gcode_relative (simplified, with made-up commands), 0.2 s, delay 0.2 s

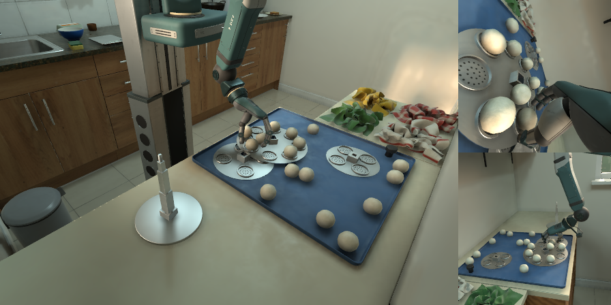R 423 -137 45, 19 -43 -88, 98 13 14, 58, tips 15 10 125, 21 83 125, 4 83 126. Base. Camera 701 -770 494, -40 70 -59, 85 52 3

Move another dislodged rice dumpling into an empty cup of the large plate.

G91 G1 X0.0 Y0.0 Z0.0 A0.0 B0.0 C0.0 S41.9
M100 (thumb) -0.4 2.1 0.0
M100 (index) 0.0 -3.3 0.0
M100 (middle) 0.0 -4.1 0.1
